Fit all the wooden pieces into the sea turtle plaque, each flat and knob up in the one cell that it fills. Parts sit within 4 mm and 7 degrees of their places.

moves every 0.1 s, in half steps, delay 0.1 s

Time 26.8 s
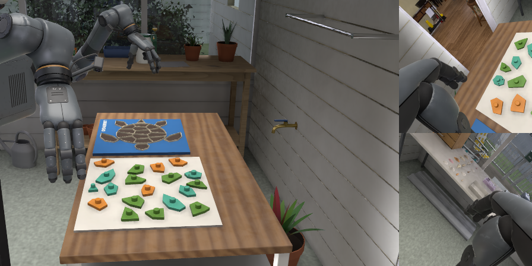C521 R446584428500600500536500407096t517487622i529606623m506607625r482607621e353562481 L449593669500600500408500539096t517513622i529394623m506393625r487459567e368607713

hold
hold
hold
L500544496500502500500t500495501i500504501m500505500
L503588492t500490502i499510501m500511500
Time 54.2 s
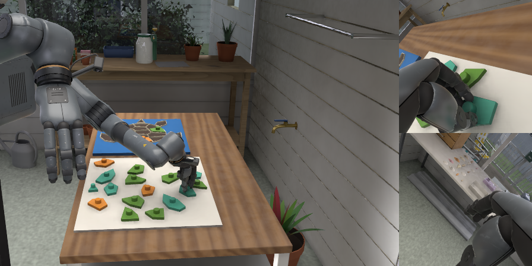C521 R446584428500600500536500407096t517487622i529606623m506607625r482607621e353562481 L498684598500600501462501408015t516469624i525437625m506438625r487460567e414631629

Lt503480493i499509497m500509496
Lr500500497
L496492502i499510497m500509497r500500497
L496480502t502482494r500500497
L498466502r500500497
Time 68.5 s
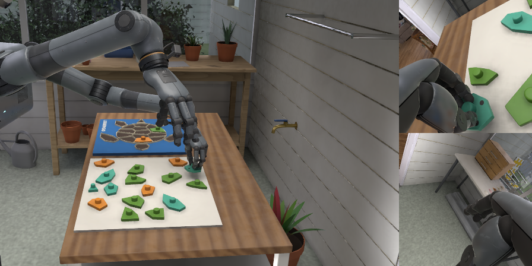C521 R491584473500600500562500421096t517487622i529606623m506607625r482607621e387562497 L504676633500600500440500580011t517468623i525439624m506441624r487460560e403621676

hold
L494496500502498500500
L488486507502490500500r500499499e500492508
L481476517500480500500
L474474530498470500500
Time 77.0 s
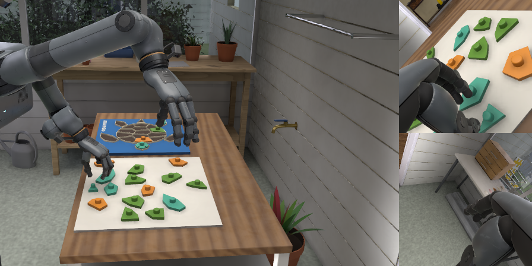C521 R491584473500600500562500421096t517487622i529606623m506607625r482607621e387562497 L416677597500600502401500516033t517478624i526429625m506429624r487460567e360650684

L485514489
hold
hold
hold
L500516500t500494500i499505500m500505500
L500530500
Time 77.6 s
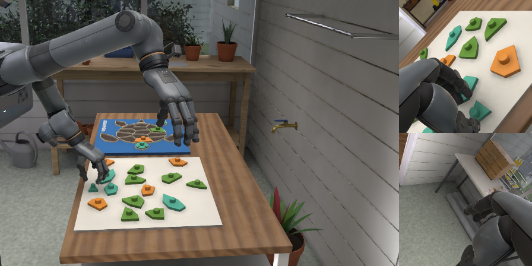C521 R491584473500600500562500421096t517487622i529606623m506607625r482607621e387562497 L414680595499600501402499518033t517478624i526429625m506429624r487460567e359651683

L498528500t500494500i499506500m500505500
L498516500500500498500t500495500i499506500m500505500
L498508500t500495500i499506500m500505500
Lt500495500i499506500m500505500
Lt500495500i499506500m500505500
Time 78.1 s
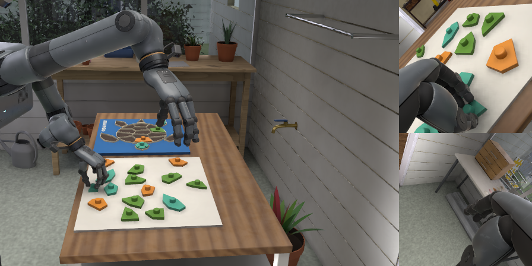C521 R491584473500600500562500421096t517487622i529606623m506607625r482607621e387562497 L414685595500600501402500518015t517469624i525439625m506437624r487460567e358651683

Lt500497500i499506500m500505500
Lt500500499i499507500m500505500
Lt500495498i500503499m500502499
Lt501486496i500505498m500504498r500500498
Lt502482495i500505497m500504497r500500497
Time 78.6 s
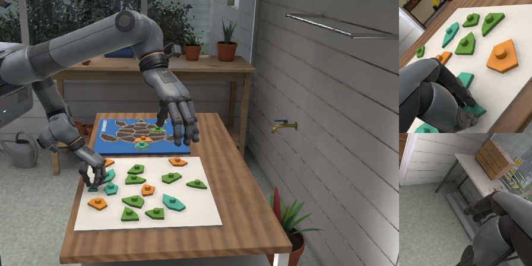C521 R491584473500600500562500421096t517487622i529606623m506607625r482607621e387562497 L414685595500600501402500518008t516468624i524445625m506442625r487460567e357651683

L498492500t502484495m500506497r500500497e516498497
L498480500i500506498m500507497r500500497
L498468500t502487496r500500497
L498462500i499507497m500508496r500500497
L498476500
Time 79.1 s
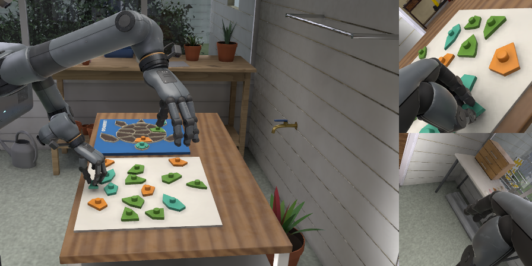C521 R491584473500600500562500421096t517487622i529606623m506607625r482607621e387562497 L414679595500600501402500518005t517464623i524445625m506440625r487460562e359651683

Lr500500497
hold
hold
Lr500499498
L498498502
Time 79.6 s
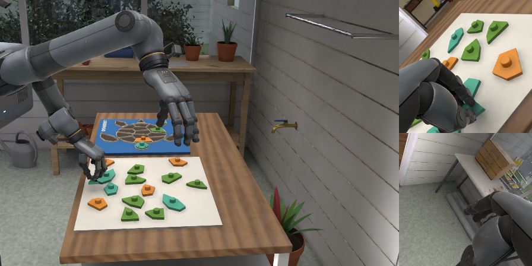C521 R491584473500600500562500421096t517487622i529606623m506607625r482607621e387562497 L414677595500600501402500518005t517464623i524445624m506441624r487459558e360651683

L507488514
L520478531r500498499
L535476552500502500500
L546480571e509466554
L553490583502502498500t501486496m500508497
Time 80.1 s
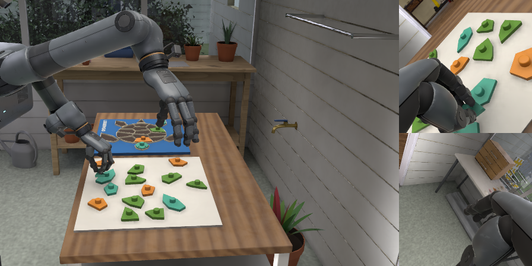C521 R491584473500600500562500421096t517487622i529606623m506607625r482607621e387562497 L421672606500600501402499518005t517464623i524445624m506441624r486457556e360646691

L554498591502502498500t502484494i499507497m500509496
L550502595500502498500t502482493i499508497m500510495
L548502595500502498500t502481493i499509497m500511495
L544502597e485444555
L540502600502502498500
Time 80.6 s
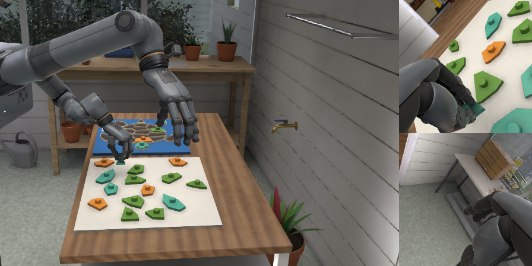C521 R491584473500600500562500421096t517487622i529606623m506607625r482607621e387562497 L435672632500600501402500520004t517464623i524445625m506441625r486457556e353632708

L538502602
L534504602500502500500
L531504604500502500500
L527502607
L523502607502502498500
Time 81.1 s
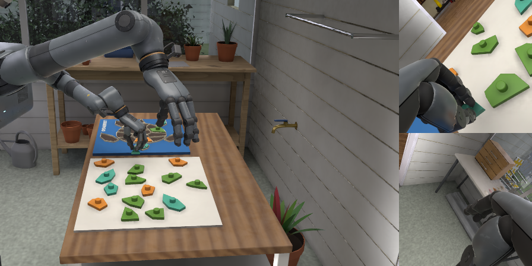C521 R491584473500600500562500421096t517487622i529606623m506607625r482607621e387562497 L445672661501600501402501522004t517464623i524445625m506441625r486457556e345616719

L519504607
L515504607
L513502607500502500500
L509502608e507438514
L505502610e511438511
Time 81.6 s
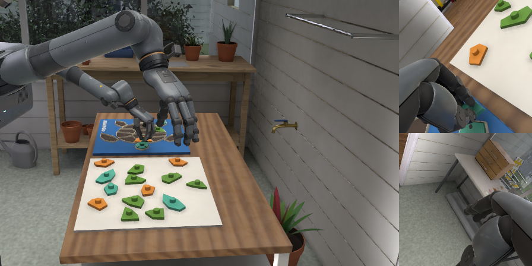C521 R491584473500600500562500421096t517487622i529606623m506607625r482607621e387562497 L450672691502600501403501524004t517464623i524445625m506441625r486457556e341599725

L499502610500502500500e510450505
L495502609e516456503
L491502607500502500500e512466501
L487502607e512492501
L485500609502502500500
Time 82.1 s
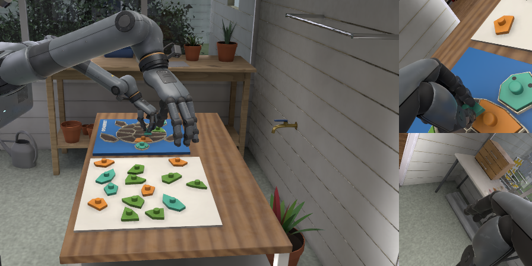C521 R491584473500600500562500421096t517487622i529606623m506607625r482607621e387562497 L449672721503600501403502525004t517464623i524445625m506441625r486457556e341587726

L481502607
L478498606500502500500t502484495i499507497
L476500606500504500500t502482494i499508497
L472502604500504500500m500512494
L468502602e530534494
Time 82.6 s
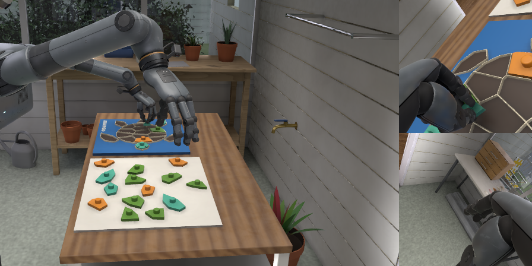C521 R491584473500600500562500421096t517487622i529606623m506607625r482607621e387563497 L444672748503600501404502527004t516464623i524445625m506441625r486457556e339596725

L466500602502502500500e540528494
L464502600502502500500e550530491
L465508584500502500500e555528489
L470516566
L477526542
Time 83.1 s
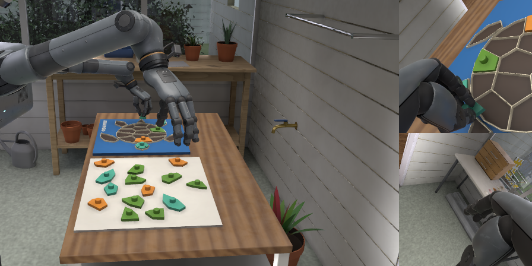C521 R491584473500600500562500421096t517487622i529606623m506607625r482607621e387562497 L435673775503600501404503529004t517464623i524445625m506441624r486457556e350605723

L485528521502500500500
L492518506t502485495i499507497m500510495
Lt502488496i500505498m500509496
L496500498
hold
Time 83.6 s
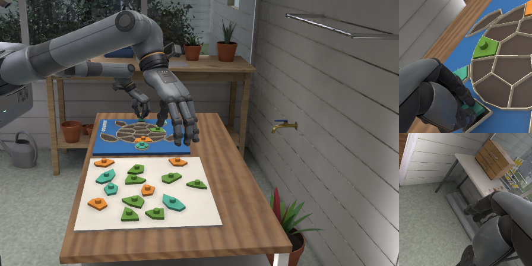C521 R491584473500600500562500421096t517487622i529606623m506607625r482607621e387562497 L433677778503600501404503529005t517464624i524445625m506441624r486457556e354608721

hold
L496500498
L496502498
L496506498
L496510496
L496512496
L496512496
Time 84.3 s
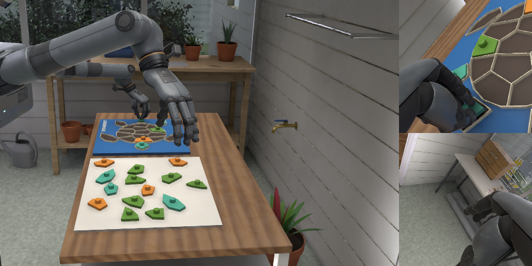C521 R491584473500600500562500421096t517487622i529606623m506607625r482607621e387562497 L433679778503600501404503529005t517464624i524445625m506441624r486457556e355609721

L498512496
L498508498
hold
hold
Lt501485495i500506498m500510495
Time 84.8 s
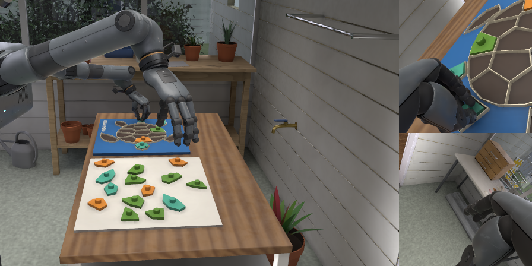C521 R491584473500600500562500421096t517487622i529606623m506607625r482607621e387562497 L433681778503600501404503529005t517464623i524445624m506441624r486457556e356609720

Lt501483494i499507497
Lt501492498i500504499m500506498
Lt501500500i500499500m500500501
L496500498t500501500m500499500
Lt500502500i500498500m500498500
Lt500502500i500498500m500498499
Lt500502500i500497500m500497500
L496492496t500507500i501488500m500492500r500501504
L496480496t500512500i502483500m500487500r500503506
L497468490500504500500t500511500i501485500m500490500r500503507
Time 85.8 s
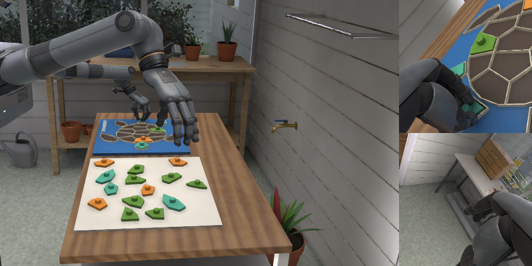C521 R491584473500600500562500421096t517487622i529606623m506607625r482607621e387562497 L433679778503600501404503529020t517471624i525436624m506433625r487458558e355608721

L503462480500508500500i501493500m500495500r500501506
L512464461500514500500i500499500r500500504
L520470441500522500500
L529480422500526500500r500500501e500490502
L534490410498526500500r500500501e506494500
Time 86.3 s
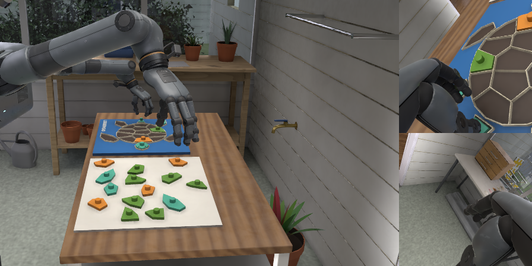C521 R491584473500600500562500421096t517487622i529606623m506607625r482607621e387562497 L438671769503600501409502542038t517480624i526426625m506426625r487460566e350604723

L538496401498526500500
L538500399500528500500
L538498401500528500500
L538500401500526500500
L540500401500526500500
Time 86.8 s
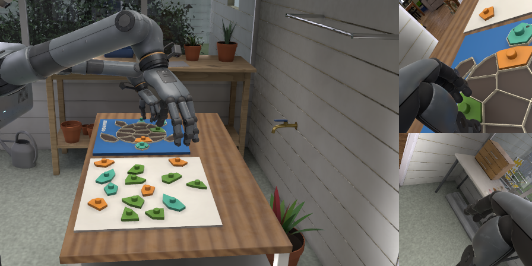C521 R491584473500600500562500421096t517487622i529606623m506607625r482607621e387562497 L450670742502600501423501563038t517480624i526426625m506426625r487460567e352606722

L538498401498526500500
L538498403498526500500
L540500403500528500500e559520476
L540498401500528500500e563516474
L538498401500526500500
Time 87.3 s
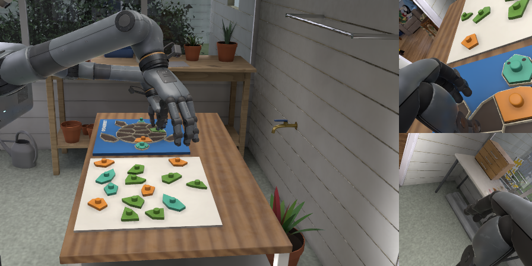C521 R491584473500600500562500421096t517487622i529606623m506607625r482607621e387562497 L462670716502600500441501581038t517480624i526426625m506426625r487460567e363610718

L538500403500526500500
L540500401500526500500
L540498401500526498500
L538498403500526498500
L538506403500526500500
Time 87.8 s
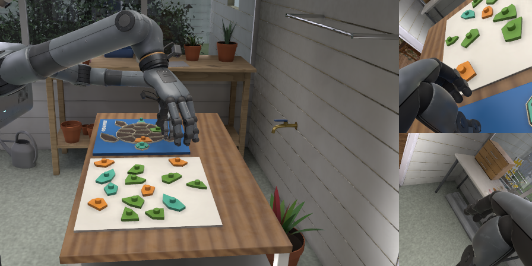C521 R491584473500600500562500421096t517487622i529606623m506607625r482607621e387562497 L474670689501600500463501593038t517480624i526426625m506426625r487460567e379615709

L540520401500526500500
L536528408502524500500
L529528420502520500500
L522524439500514498500
L513522457500508498500
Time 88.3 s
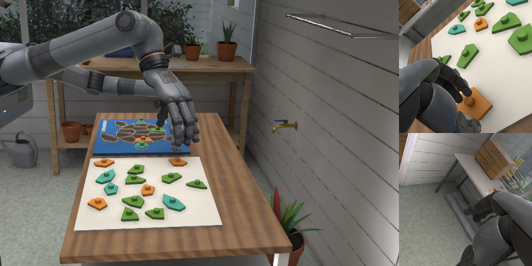C521 R491584473500600500562500421096t517487622i529606623m506607625r482607621e387562497 L485676665500600501485499599038t517480624i526426625m506426625r487460567e396618692

L505516476500504498500
L499508490
hold
hold
hold
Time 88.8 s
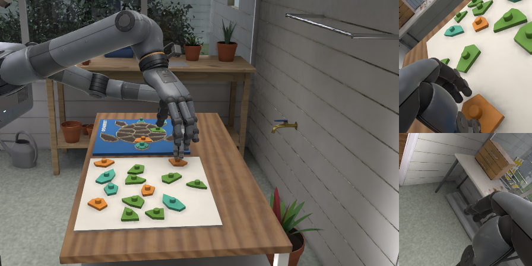C521 R491584473500600500562500421096t517487622i529606623m506607625r482607621e387562497 L487679661501600501487500599038t517480624i526426625m506426625r487460567e398618689

hold
hold
L494498500
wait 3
L496514498t500494500i500505500m500506500
L494528498t500488500i499511500m500512500
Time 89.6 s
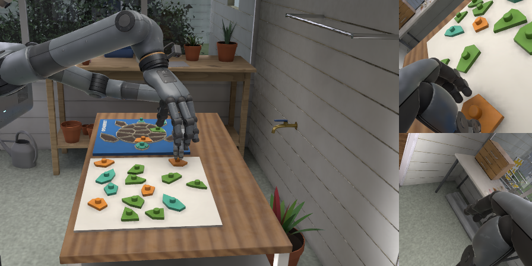C521 R491584473500600500562500421096t517487622i529606623m506607625r482607621e387562497 L487679661501600500487500599037t517480624i526426625m506426625r487460567e397619689

L494526498t500487500i499512500m500513500
L496516500500500500500t500489500i499511500
Lt500495498i500503499m500503498
Lt501489496i500505498m500505497r500500497
Lt502482493i499508497m500508496
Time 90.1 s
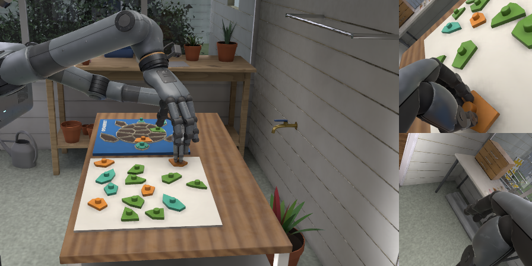C521 R491584473500600500562500421096t517487622i529606623m506607625r482607621e387562497 L487683661501600500487500599014t517468624i525438625m506438625r487460567e398619688

Lr500500497
L494490498t502483494i499509497m500509497r500500497
L494478498r500500497
L496466500r500500497
L496462502r500500497
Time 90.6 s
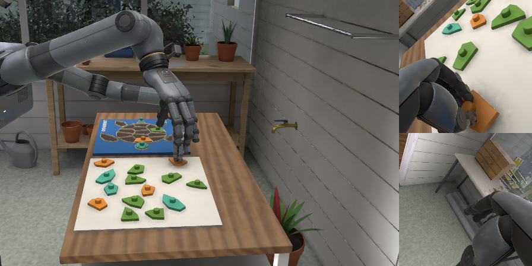C521 R491584473500600500562500421096t517487622i529606623m506607625r482607621e387562497 L487680661501600500487500599011t517466623i525438624m506439624r487460561e397619689

L496474500
Lr500499498
hold
hold
L487488515500490500500r500499499e497492512
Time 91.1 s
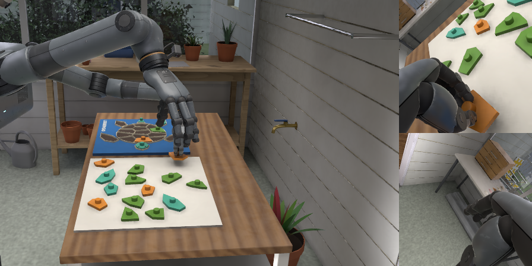C521 R491584473500600500562500421096t517487622i529606623m506607625r482607621e387562497 L487676661501600500487500599011t517466623i525438624m506439624r487459558e397618690

L476474534500480500500
L463472556498472500500
L454478573498468500500
L451490585498466500500
L449498589498466500500
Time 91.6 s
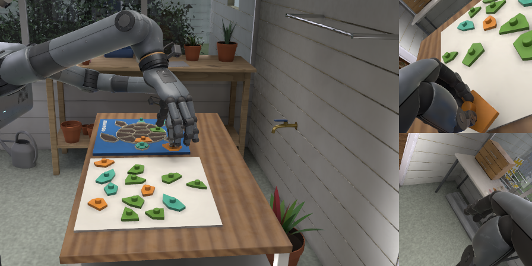C521 R491584473500600500562500421096t517487622i529606623m506607625r482607621e387562497 L478670677501600500462500593011t517466623i525438624m506439624r487458557e381616707

L445502590498466500500
L445502590500466500500
L446502592500466500500e436476536
L446502592498466498500e438472532
L446502592498466500500
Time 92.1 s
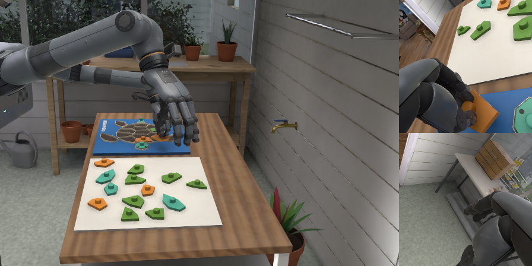C521 R491584473500600500562500421096t517487622i529606623m506607625r482607621e387562497 L463670701502600499435502576011t517466623i525438624m506439624r487458557e359610720

L445502590500466500500
L445502590500466500500
L444502592500466500500
L443506590500466500500
L445510588500466500500
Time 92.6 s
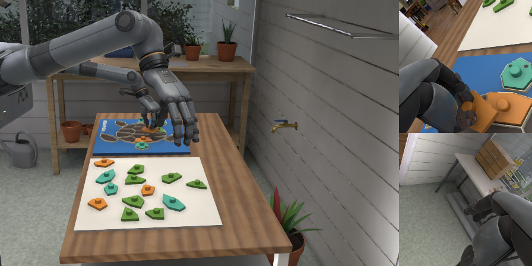C521 R491584473500600500562500421096t517487622i529606623m506607625r482607621e387562497 L449671726503600499414503551011t517466623i525438624m506439624r487458557e341603724

L455516575500472500500
L464522558500482500500e490502499
L476530538500490500500
L485530519
L492520506
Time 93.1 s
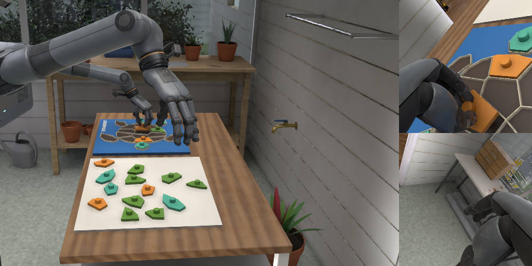C521 R491584473500600500562500421096t517487622i529606623m506607625r482607621e387562497 L441677740503600499407504537011t517466623i525438624m506439624r487458557e335604723

hold
L496500498502500500500
hold
hold
L498504498
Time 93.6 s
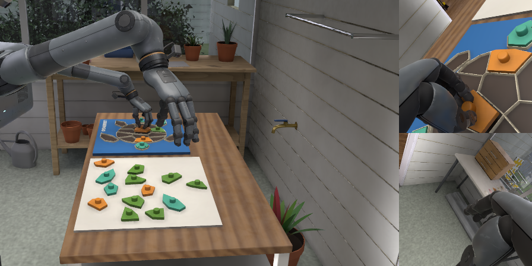C521 R491584473500600500562500421096t517487622i529606623m506607625r482607621e387562497 L441678741503600500407503537011t517466623i525438624m506439624r487458557e335604723

L498508500
L498512500
L498512498
L498512498
L496510498
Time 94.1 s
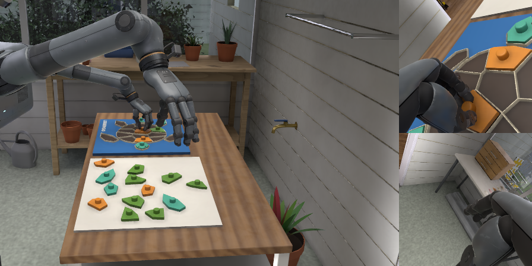C521 R491584473500600500562500421096t517487622i529606623m506607625r482607621e387562497 L441681741503600500407503537011t517466623i525438624m506439624r487458557e336606723

L496506498
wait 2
Lt501492497i500505498m500504498
L496500498t501500500i500501500m500501500
Lt500501500i500499500m500499500
Lt500501500i500498500m500498500
Lt500501500i500498500m500497500
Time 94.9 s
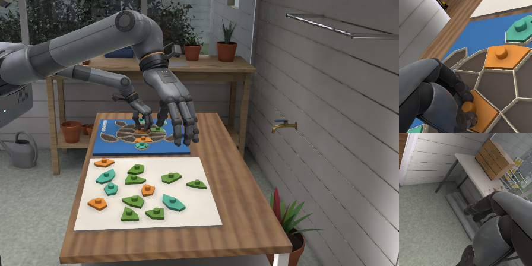C521 R491584473500600500562500421096t517487622i529606623m506607625r482607621e387562497 L441681740503600500407503537015t517469623i525436624m506438625r487458557e336606723

L498498500t500502500i500497500m500497500
L498486500t500510500i501492500m500491500r500501504
L498472498t500512500i501491500m500490500r500501505
L497466486500506500500t500509500r500501505
L500464470500512500500r500501505
L503466448500518500500r500501504
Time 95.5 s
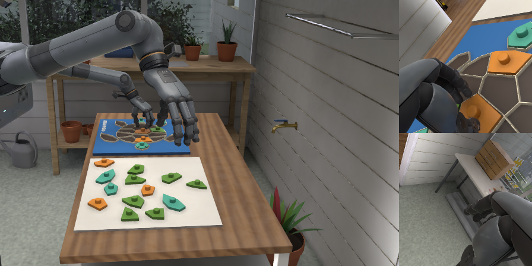C521 R491584473500600500562500421096t517487622i529606623m506607625r482607621e387562497 L441675739503600500408503540037t517480623i526426624m506426625r487459562e335603724

L508472427500524500500r500500503e520484505
L508486407500526500500
L510496397500526500500
L509498393500526500500r500500501
L509498393500526502500
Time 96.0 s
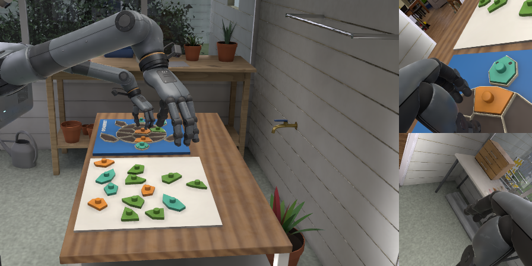C521 R491584473500600500562500421096t517487622i529606623m506607625r482607621e387562497 L445670716503600500419502559038t517481623i526426624m506426625r487460566e338601724

L507500393498526500500e546508497
L507500393498526500500e548512495
L507498393500526500500e552518493
L507498393500526500500e553526489
L505498393500526500500e557532484
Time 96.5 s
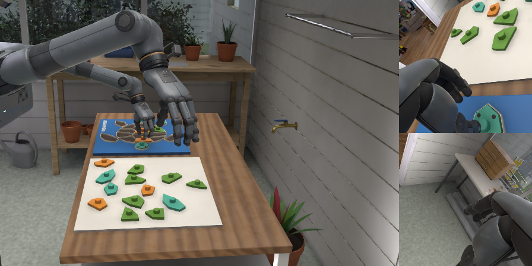C521 R491584473500600500562500421096t517487622i529606623m506607625r482607621e387562497 L448670687501600500436501577038t517481623i526426624m506426625r487460567e348603723

L505498393500526498500
L505500393498526498500
L505500393498526500500
L505498393500526500500
L503498394500526500500
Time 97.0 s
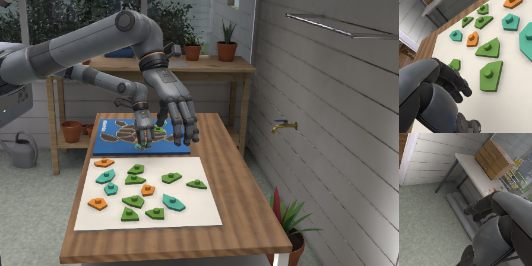C521 R491584473500600500562500421096t517487622i529606623m506607625r482607621e387562497 L451670657501600499458501591038t517481623i526426624m506426625r487460567e363612718

L503498394500526500500
L503500394500526498500
L501500394500526498500
L499500394500526500500
L499498394500526500500
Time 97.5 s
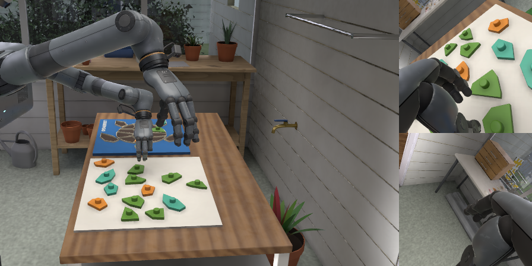C521 R491584473500600500562500421096t517487622i529606623m506607625r482607621e387562496 L453670628500600500482500598038t517481623i526426624m506426625r487460567e380622704

L501500394500524500500
L499500394498524498500
L497502394498526498500
L497514394500526500500
L498526396500526500500
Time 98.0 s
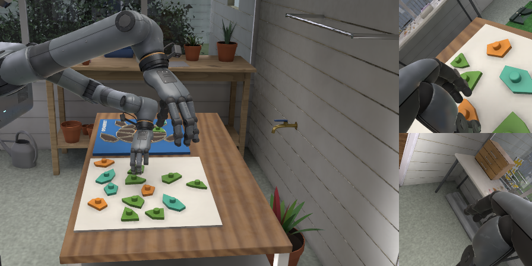C521 R491584473500600500562500421096t517487622i529606623m506607625r482607621e387562496 L454671601500600500503500600038t517481623i526426624m506426625r487460567e393625689

L498530406500522498500
L497528422500516498500
L497524444500510500500
L496520464
L495510484498502498500
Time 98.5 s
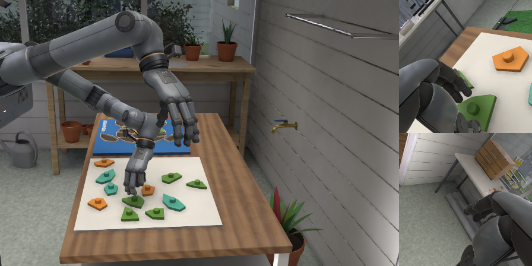C521 R491584473500600500562500421096t517487622i529606623m506607625r482607621e387562496 L454678577500600501522499598038t517481623i526426624m506426625r487460567e403627666

L496504496
hold
hold
hold
hold
L498500502
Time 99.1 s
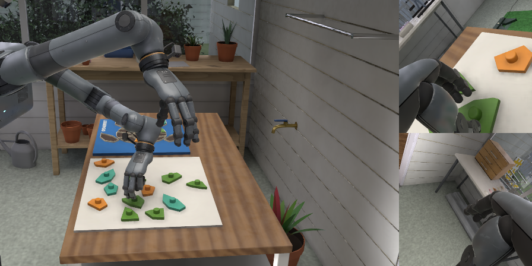C521 R491584473500600500562500421096t517487622i529606623m506607625r482607621e387562496 L454679576500600500523500597038t517481623i526426624m506426625r487460567e402627665

hold
L498502502
hold
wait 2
L498514500t500495500i500505500m500506500
L498528500t500489500i499511500m500511500
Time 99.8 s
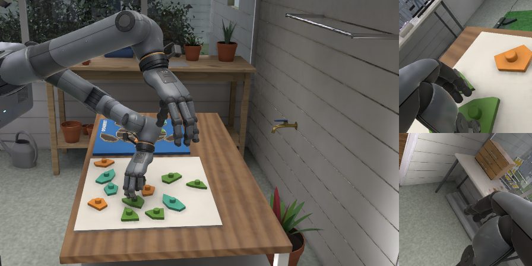C521 R491584473500600500562500421096t517487622i529606623m506607625r482607621e387562496 L455680576500600500522500597038t517481623i526426624m506426625r487460567e402627665

L498526500t500489500i499511500m500512500
L498516500t500490501i499511500m500511500
Lt500492501i500505500m500506500
Lt500501500i500501500m500501500
Lt501494497i500504498m500503498r500500499
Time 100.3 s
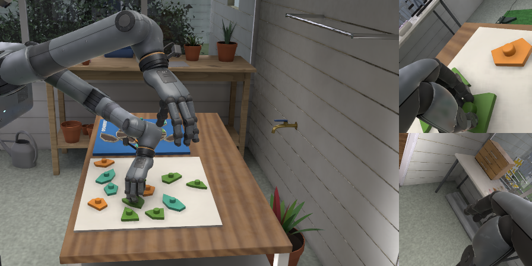C521 R490584473500600500562500421096t517487622i529606623m506607625r482607621e387562496 L455684576501600500522500597014t517469625i525438625m506440625r487460567e402628664

Lt501488495i499507497m500506496r500500497
L498492500t502483494i499509497m500508496
L496480502r500500497
L496466502t502483494i499510497m500508497r500500497
L496462502r500500497
